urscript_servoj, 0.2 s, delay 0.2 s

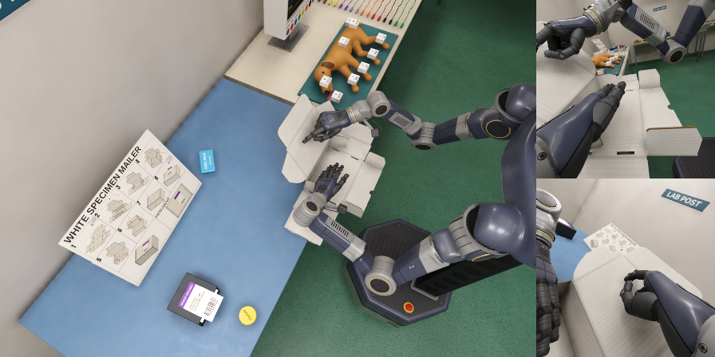R joints 15 36 -33 96 39 -60 -14, 583 -6 946, 37 33 -87, 65 58 49, 0, tips 33 78 95, 30 109 121, 5 40 64, -10 38 58, -22 37 55. L joints 37 37 -45 75 86 -97 -48, 436 97 832, -39 -38 -84, -31 91 -27, 30, tips 55 -104 74, 27 -143 97, 4 -154 102, -18 -145 97, -39 -119 90. Torso joints 517. Base. Camera 407 691 1923, 23 -42 -88, -88 -48 0
servoj([0.2591, 0.6290, -0.5792, 1.6704, 0.6759, -1.0482, -0.2419]) # right
rq_move(255) # right
set_thumb([0.033, 0.078, 0.095]) # right
set_index([0.030, 0.109, 0.121]) # right
set_middle([0.005, 0.040, 0.064]) # right
set_ring([-0.010, 0.038, 0.058]) # right
set_little([-0.022, 0.037, 0.055]) # right
servoj([0.6514, 0.6484, -0.7826, 1.3047, 1.5013, -1.6959, -0.8313]) # left
rq_move(177) # left
set_thumb([0.055, -0.104, 0.074]) # left
set_index([0.027, -0.143, 0.097]) # left
set_middle([0.004, -0.154, 0.102]) # left
set_ring([-0.018, -0.145, 0.097]) # left
set_little([-0.039, -0.119, 0.090]) # left
set_torso([0.517])
set_base([0.000, 0.000, 0.0000])

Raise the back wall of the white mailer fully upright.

servoj([0.1866, 0.5810, -0.4711, 1.7051, 0.6459, -1.0771, -0.2856]) # right
set_thumb([0.033, 0.077, 0.094]) # right
set_index([0.027, 0.111, 0.121]) # right
set_ring([-0.010, 0.038, 0.059]) # right
servoj([0.6446, 0.6401, -0.7845, 1.2544, 1.5115, -1.7106, -0.8114]) # left
set_ring([-0.018, -0.144, 0.098]) # left
set_little([-0.041, -0.122, 0.084]) # left
set_torso([0.516])
